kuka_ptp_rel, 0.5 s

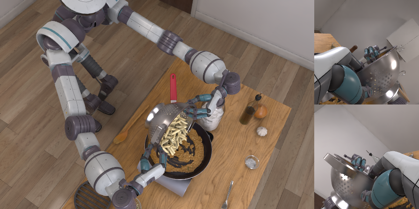R joints 110 39 -23 31 123 -111 10, 827 -438 303, -56 82 -13, 82 57 4, 1, tips 23 51 151, 31 73 153, 6 73 154. L joints 117 -3 -41 29 124 -90 12, 854 -190 311, -82 -54 -16, -56 83 3, 0, tips 22 -50 151, 32 -67 153, 6 -68 154. Torso joints 354. Camera 1063 -869 1479, -24 45 -86, 85 52 4

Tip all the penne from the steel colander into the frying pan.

R: PTP_REL {A1 -0.47, A2 -0.01, A3 -0.10, A4 0.01, A5 0.74, A6 -0.36, A7 6.76}
R: GRIP(0.0)
L: PTP_REL {A1 0.95, A2 0.25, A3 -4.41, A4 -1.85, A5 5.96, A6 -0.47, A7 4.70}
